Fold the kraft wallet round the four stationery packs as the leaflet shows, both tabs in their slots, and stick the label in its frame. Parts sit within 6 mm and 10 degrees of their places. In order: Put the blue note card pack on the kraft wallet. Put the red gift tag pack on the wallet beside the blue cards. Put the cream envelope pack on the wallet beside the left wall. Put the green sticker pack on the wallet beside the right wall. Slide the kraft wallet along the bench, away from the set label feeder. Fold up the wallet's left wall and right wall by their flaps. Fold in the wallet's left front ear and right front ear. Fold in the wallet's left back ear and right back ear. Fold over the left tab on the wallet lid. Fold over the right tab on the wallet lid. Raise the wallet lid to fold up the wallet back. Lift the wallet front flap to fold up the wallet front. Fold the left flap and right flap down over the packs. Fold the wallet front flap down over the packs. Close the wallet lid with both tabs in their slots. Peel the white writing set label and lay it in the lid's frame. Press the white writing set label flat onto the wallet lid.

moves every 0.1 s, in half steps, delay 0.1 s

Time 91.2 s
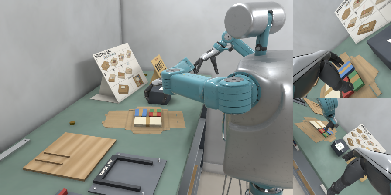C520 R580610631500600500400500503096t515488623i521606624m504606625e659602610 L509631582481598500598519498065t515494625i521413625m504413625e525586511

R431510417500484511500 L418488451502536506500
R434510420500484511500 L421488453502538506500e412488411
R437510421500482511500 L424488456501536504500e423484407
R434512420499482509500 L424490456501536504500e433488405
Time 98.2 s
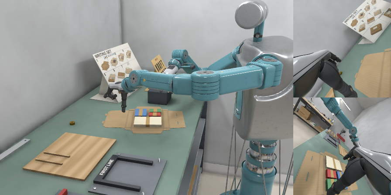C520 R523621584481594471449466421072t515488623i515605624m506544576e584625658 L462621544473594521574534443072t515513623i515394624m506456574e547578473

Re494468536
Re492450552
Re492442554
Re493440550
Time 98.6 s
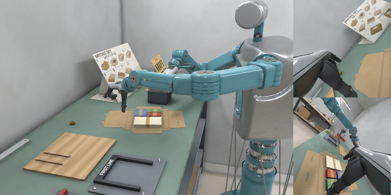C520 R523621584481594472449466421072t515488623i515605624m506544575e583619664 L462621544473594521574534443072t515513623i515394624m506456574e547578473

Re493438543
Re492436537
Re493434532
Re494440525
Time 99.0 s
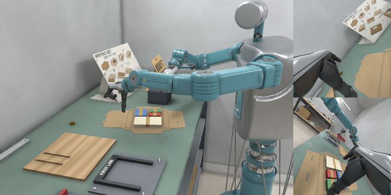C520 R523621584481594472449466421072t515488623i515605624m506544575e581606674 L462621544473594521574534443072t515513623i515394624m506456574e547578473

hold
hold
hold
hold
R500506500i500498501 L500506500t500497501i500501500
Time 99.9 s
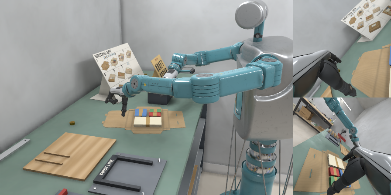C520 R523629584482594471450466420062t515493625i515597626m506544575e582602677 L462629543473594521575534443061t515504625i515400625m506456574e548581473

R502502499t500504500i500496500 Lt500497500i500503500
Rt500503500 Li500504500
Rt500504500i500497500m500500499 Lt500501500i500501500
Rt500514500i500488501m500500497 Lt500493501i500508501m500500499
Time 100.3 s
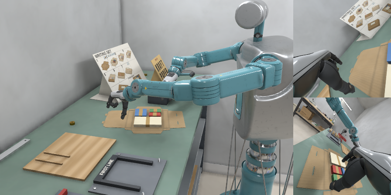C520 R523631584482594471450466420051t515502625i515592626m506544575e583602677 L463631543473594521575534444052t515499625i515408626m506456574e548582473

R500504500t499500500i500500499m500499500 L500504500t501480500i501519500m500500497
R500534500t500496500m500500501 L500536500t500498500i500500499m500500501
R500568500i500506499 L500568500t500494499i500506499m500501500
R500566500i500502500 L500566500t500510499i500489499m500500502
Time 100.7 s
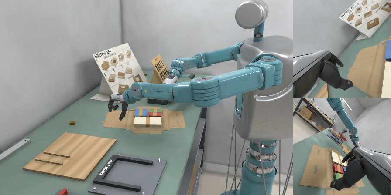C520 R523636583482594471450466420047t515504625i515590625m506544574e583604676 L463636543473594520575534444038t515490625i515417626m506456573e548583473

R500542500 L500542500
R499518496 L503518503
R495506493 L505506507t500503500
R494504489t500501500 L505502509
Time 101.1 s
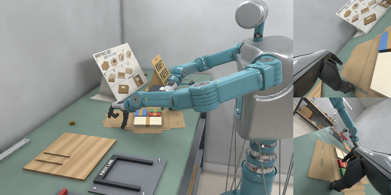C520 R523643583482594471450466420051t515502624i515591625m506544575e585608675 L463643543472594521575534444048t515496625i515410625m506456574e548589475

R494504489 L505504509
R498504490 L507504502t501502500
R505504490t500503500 L509504495
R515504482 L513504484t502503499
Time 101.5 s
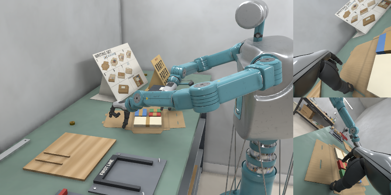C520 R522643581482594472450466420051t514501624i515591625m506544575e583609674 L465643544473594520575534444048t514496625i515409625m506456574e548589475

R521504475 L519504476
R524504472 L521502471
R522502473t503501500 L522502473t501504500
R522502473 L523502475
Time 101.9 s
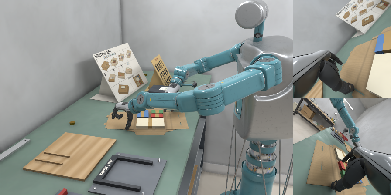C520 R526643577482594472451466420048t513504624i515591625m506544575e583611672 L468643540473594520575534444049t516497624i515409625m506456574e551589470

R524502472t504500500 L522502473t500503500
R524502472 L522504473
R522502473t503499500 L520504473e518492474
R522502473 L522504473
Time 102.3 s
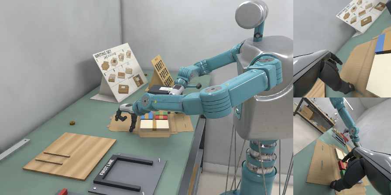C520 R531643571482594472451466420048t515504624i515591625m506544575e583614669 L473643534472594521575534444049t516497624i515409625m506456574e555589464

R522502473 L522502473t499504500
R522502473 L522502473
R524502472t502499500 L522504473
R524502474t502499501 L523504475
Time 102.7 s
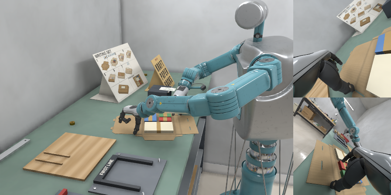C520 R536643565482594471451466420049t515504624i515591625m506544575e582617666 L478643529473594520575534444049t515497624i515409625m506456574e559588458

R523502475 L523504475
R520502473 L520504473
R521502475t502499500 L518502474
R517496487 L512496481t499504499
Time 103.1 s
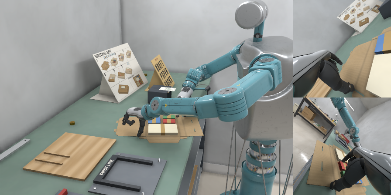C520 R540643560482594472451466420050t515503625i515591625m506544575e582620662 L482643524473594521575534444049t515497625i515409625m506456574e564587454

R507488502 L503488486500502500500
R495484510500500500500t500501500 L507484491499514498500t499501500
R486484514502498499500t499501500e490474512 L517484489497524497500t500499500
R480484516t498501500 L524484489497530499500t500497500
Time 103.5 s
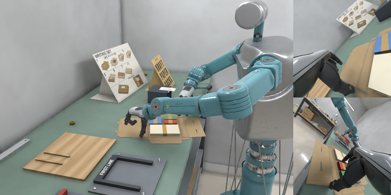C520 R541641560482594472451467420050t517502625i515591625m506544575e581620661 L485641521475594522572533439052t514500624i516409625m506456574e566584451

R478484517503498497500 L528484490497534499500t501497500
R476484517503496497500 L533484490497538497500
R475484518504496499500 L534484489497540497500
R473488520504490499500 L538486488497540499500
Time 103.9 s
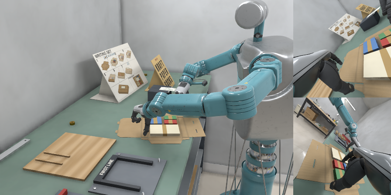C520 R536637564484595473452469418050t515503625i515591625m506544575e579614664 L491638518482595525554530421049t515497624i516409625m506456574e569583449

R471492519504482499500 L543492484497538499500
R465498521506474498500 L551498481497538497500
R463504522506468498500 L556504479497538497500
R461504523504464499500 L557506477495538498500
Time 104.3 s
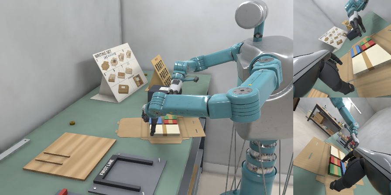C520 R530636569489596475465473410050t515503625i515591625m506544575e576606666 L502636515491596526530528409049t515497624i516409625m506456574e572585447

R461504523504462499500 L559506476495538498500
R463504522504464499500 L557506477497536497500
R466504519502466499500 L554506478497534499500
R479502512502476499500 L538504486497524499500
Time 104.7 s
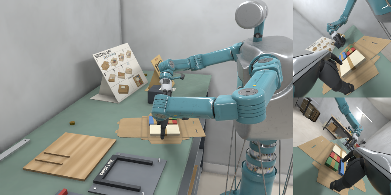C520 R522637573497597475490475404050t515503625i515591625m506544575e572604661 L515637510499597525504525403049t515497624i516409625m506456574e575585445

hold
R499502503
hold
Ri500498499 Li500501499
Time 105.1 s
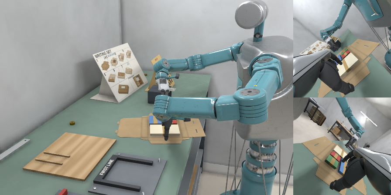C520 R520638575499597476497476403050t515503625i515591625m506544575e570603657 L518638509501597525497525403049t515497624i516409625m506456574e576585444

R499508498t500502497i500494492 L500508500t500496496i499506492
R496516500500498500500t500504495 L501518502500498500500t500494493
R494522500500496500500t500505492i500496492 L501524502500496500500t500495493i500504492
R494524500i500498494 L501524502t499497493i500502495
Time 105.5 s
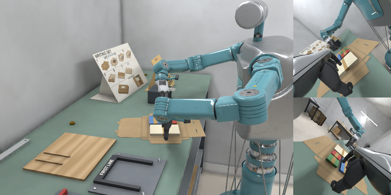C520 R519640575500597476498476403043t515506621i515584618m506544575e570604657 L518640509501597524498525403041t516492619i515416618m506456574e576585445

R493524498500498500500t500504494i500499499 L501522502500496500500t500496499i501504500m500500499
R493524498500496500500t500508499i500493499m500500498 L501524502t500500498i500500499m500500499
R494526500t500502497i500499500m500500499 L501526502t500497499i500503499
R496528500t500504500i500495499m500500499 L501528502500498500500t500492498i500508498m500500498
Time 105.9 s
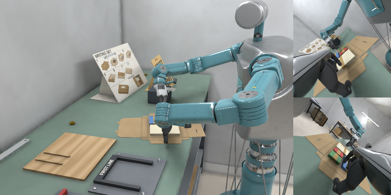C520 R518645574500597476500476403034t515513615i515580615m506544574e570606654 L518645509500597525500525403037t515489615i515418615m506456574e576587445

R497520492t501508499i501493498m500500497 L499522509t501487498i502512498m500500497
R500508483t500498498i500503499m500500501 L500508517t500502498i500496499m500500501
R502502482t500496498 L501500519500500500500t500506499
R501494487 L499490513t501505498
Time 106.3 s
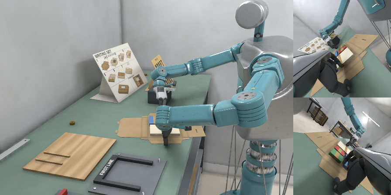C520 R518648573500597476500476403036t515510613i516578613m506544573e570607652 L518648511500597524501524403033t515488613i516423613m506456573e576588445

R502484493498498501500t500501499 L500482506t500501499
R502478493 L500478506e499486498
R500478494 L501478508
R499478492t500503499 L499478509t500498500
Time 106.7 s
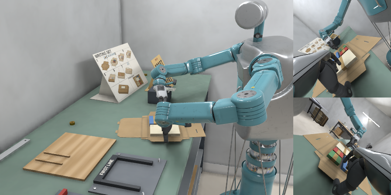C520 R518645572500597476501476403039t515509613i515582613m506544574e569607651 L518645512500597524501524403040t515492612i515417613m506456574e575586445

R500478489t499503499e493484498 L500480511t500497500
R501480487t499504499 L500480513t499496500
R501482485 L501480515
R500484483t499504499 L499484515t499496499
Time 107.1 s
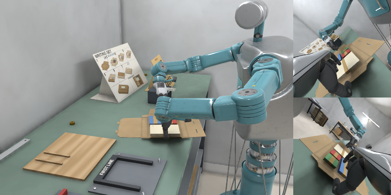C520 R518641570500597476501476403038t515510612i515582613m506544574e568604651 L518640514500597524501524403039t515491613i515417613m506456574e575585445

R500490500 L499492498t500496499
R501500527 L500502472
R501510536t500500501 L500510466t500499500
R501516525t500498501 L500514477t500501501
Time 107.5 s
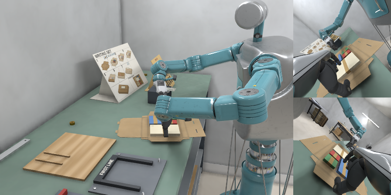C520 R518639573500597476501476403035t515513611i515582613m506544574e568603652 L518640511500597524501524403035t515487612i515417613m506456574e576584445

R500532513 L500530487t500502501
R498548505 L500548494
R498540501 L499540498
L500516500
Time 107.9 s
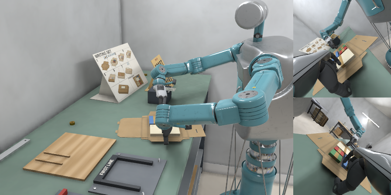C520 R518647575500597476501476403036t515512612i515582613m506544574e570607654 L518647509500597524501524403037t515489613i515417613m506456574e576586445

L500502500
hold
hold
R500500489 L500500511
R500500477 L499500522
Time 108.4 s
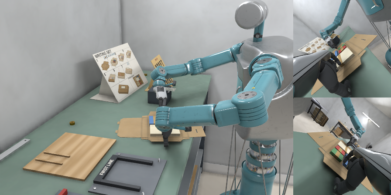C520 R518648575500597476501476403037t515512612i515582613m506544574e570608653 L518648509500597524501524403037t515489613i515417613m506456574e576587445

R499500468 L498500530
R500500466 L500498534
R500496466e491492480 L500496534
R500494466e491490480 L499494532
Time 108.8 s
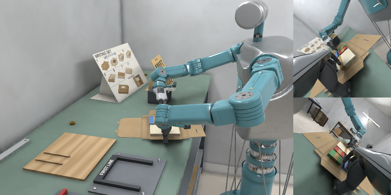C520 R518648569500597476501476403037t515511612i515582613m506544574e569608649 L518648515500597524501524403037t515489613i515417613m506456574e574588446

R500490466t501500500 L501492532
R501490468 L502490533t500498499
R500492477 L500492523
R500496489t500501500 L500496511
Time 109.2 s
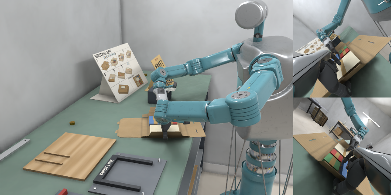C520 R518646562500597476501476403038t515510612i515582613m506544574e567606644 L518646521500597524501524403038t515490613i515417613m506456574e572588448

Rt500502500 Lt500498500
hold
hold
Rt499501500
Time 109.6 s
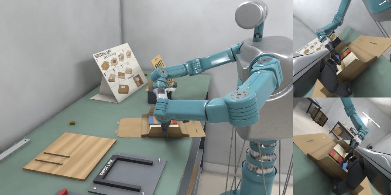C520 R518646561500597476501476403037t516511613i515582613m506544574e567606644 L518646523500597524501524403037t515489612i515417613m506456574e571588448

Rt499501500
R500500504500502500500t499499504i500503504 L500500496t500501503i500498504
R502496529500508500500t500494510i500508512 L502496471500492500500t500506510i500492512
R507492553500516500500t500495512 L507492449500484500500t498505511
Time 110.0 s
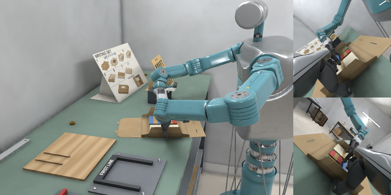C520 R518645561500597476501476403038t515511613i515583615m506544574e567606644 L518646522500597524501524403038t515489613i515417614m506456574e571588448

R516494549502524499500t500496508 L518492451498476501500t499504508
R526496531502528499500t502499502 L528496471497472499500t502501503
R535500515502534499500t502498500e523490557 L535500485497466499500t504502501
R541500506502538499500 L540500492497462499500
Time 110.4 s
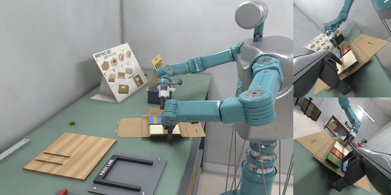C520 R521644570496597477485477404047t515505625i515590625m506544574e571606657 L521644513496597523517523404047t515495624i515409625m506456574e582584442

R544500503501538497500t499498500 L543500495497462499500t499502500
R544500503501538497500 L544502497497462499500
R540502500502536499500 L540502500497462499500
R537502495502534499500t499500500 L536500506500466500500
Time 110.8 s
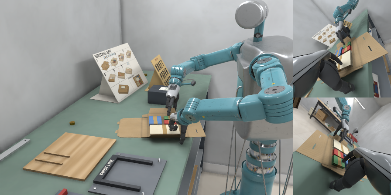C520 R530644572491598481458478412049t516503625i515590625m506544574e576605667 L530645512491598519543521412049t516497624i515409625m506456574e594580437

R524500483500524500500 L525502521500478500500
R510502469500512500500 L512504532500490500500
R501504463 L502502535
R499502464 L501500536
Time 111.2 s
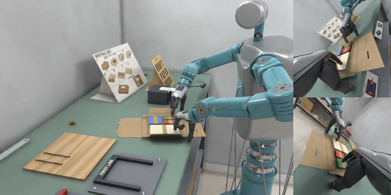C520 R535645568487598483443479420049t515503625i515590625m506544574e577610665 L535645516487598516558521421049t516497624i515409625m506456574e598579436

R500498470 L498498530
R497494475 L496494525
R496490478 L496490523
R494486477t501501500 L493486522
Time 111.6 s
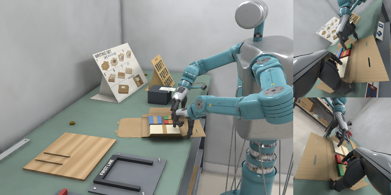C520 R535644562488598483443479420050t515502624i515590625m506544574e574611659 L535644522487598516558521421050t515498624i515409625m506456574e593581437

R489486481 L488486519
R486488484 L485488516
R481492488 L481492511
R479490491 L479492508t500499500
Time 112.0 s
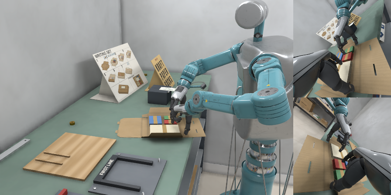C520 R533642557488598483443479420049t515503624i515590625m506544574e572610654 L533641527487598516558521421050t515498624i515409625m506456574e588582439

R494476496 L495476504
R511462500499500498500 L511462500502500499500
R503468503 L503468497501498497500
R477484502497502497500 L478484498503498497500
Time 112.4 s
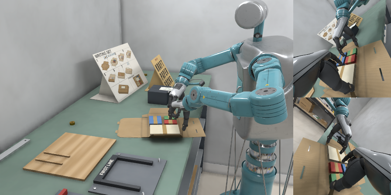C520 R532637556488598483443479420049t516503624i515590625m506544574e570607653 L532637527488598517558521421049t515497624i515409625m506456574e588582439

R435496503493504492500e488484490 L435496498506498493500
R403500502491504488500 L403500497508496488500e443508525
R388500503491504488500 L387500495508494488500e435508532
R386500504490506489500 L385500495509494490500e432510540
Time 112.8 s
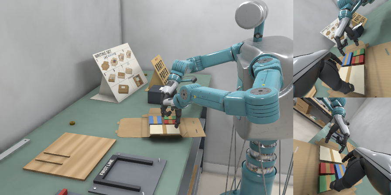C520 R520635556493598479440479422049t516503624i515590625m506544574e567603650 L520635527493598521561521423049t515497624i515409625m506456574e581583442

R391500504490506491500 L392502495509496490500e435514543
R395502505492504490500 L396500496509496490500e440516546
R418504513493504494500 L419504487507496491500e454514538
R446510522497504497500e491482465 L446510475
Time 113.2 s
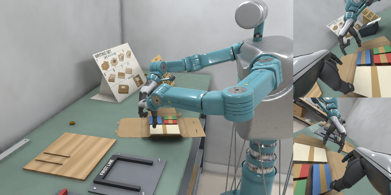C520 R496634557501596473436480426049t516503624i515590625m506544574e563599636 L496634526500596527565521427049t515497624i515409625m506456574e567585451

R466516540497502499500e495484498 L466514459502496499500
R476522556e499494515 L477522444
R484530549 L486532452
R494534525 L495534474
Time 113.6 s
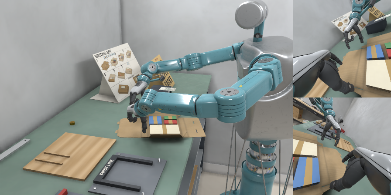C520 R487638565502596471435479427049t516503624i515590625m506544574e562596633 L488638518502596529567520429049t515497624i515409625m506456574e564588454

R500532506 L499532492
R500526500 L500524500
R501514485 L501514515
R500506472e495490481 L500506528
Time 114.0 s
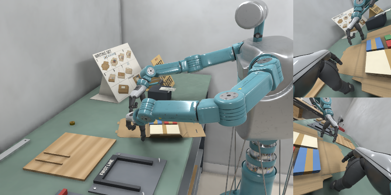C520 R486644568502596471435479427049t516503624i515590625m506544574e563599633 L487644515502596529567521429049t515497624i515409625m506456574e564591454

R502500470e495484481 L500500530
R502498476e497488486 L503498525
R504492475t499500500e497488491 L505492524
R506486475e496486495 L507486525
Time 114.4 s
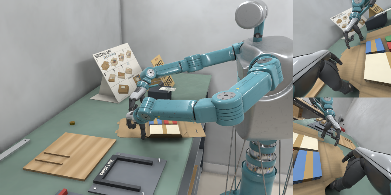C520 R487645563502596471435480427049t515503624i515590625m506544574e562597629 L487645520502596529567520429049t515497624i515409625m506456574e563591456

R509484478e499490503 L509484524t501500500
R515486484t501500500 L513488519
R519490489 L519490512
R520492491 L522492509
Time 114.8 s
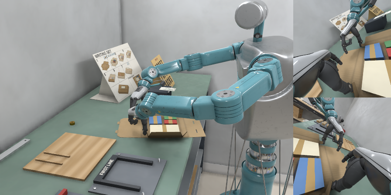C520 R489642558502596471435479427050t514503624i515590625m506544574e561595630 L489642525502596529567520429049t515497624i515409625m506456574e562590455

R505478496 L503476503
R483458500t501500500 L480458499
R481464501 L480464499
R492484501 L491486499
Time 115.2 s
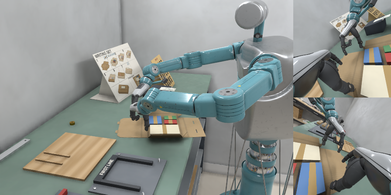C520 R489637557502596471435479427049t515503624i515590625m506544574e561592631 L490636526502596529567521429049t515497624i515409625m506456574e563588455

hold
R500500500
L500500500i500502498
R519502495507490506500 L496500508494492496500t500496495i500506492
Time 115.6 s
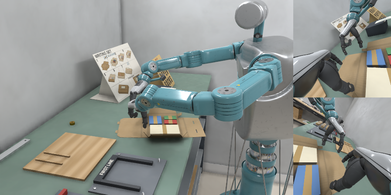C520 R488634557502596471435479427049t515503624i515590625m506544574e561591630 L488635526502596529567520429049t515497624i515409625m506456574e562587455

R545500488514480514500 L489500517486480490500t500495492
R559500487516474520500 L486500525483474487500i500504493
R564502487516472520500e502484540 L485500523483474487500t500496492i500502495e470470528
R564502487517472517500 L484500521483474487500t500494499i500505499
